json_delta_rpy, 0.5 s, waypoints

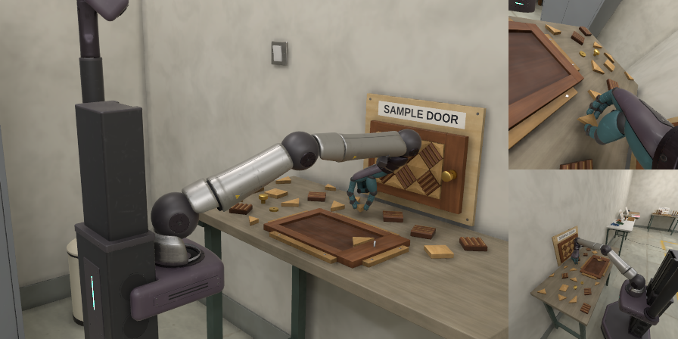R 657 -76 832, -1 4 -100, -27 96 4, 16, tips 15 32 124, 24 63 125, 6 62 125, -10 40 61, -21 39 56. Base. Camera -620 -1150 1377, 61 75 -26, 78 -63 0

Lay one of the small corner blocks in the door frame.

{"arm": {"position": {"x": -84.6, "y": 14.5, "z": 38.3}, "rotation": {"roll": 0.0, "pitch": 0.1, "yaw": 9.4}, "grip": 0.01, "thumb": {"thumb_x": 0.9, "thumb_y": 13.4, "thumb_z": -4.1}, "index": {"index_x": -1.5, "index_y": -7.4, "index_z": -2.5}, "middle": {"middle_x": -0.1, "middle_y": -7.6, "middle_z": -2.9}, "ring": {"ring_x": 0.0, "ring_y": 0.5, "ring_z": -3.4}, "little": {"little_x": -0.2, "little_y": 0.5, "little_z": -2.3}}}
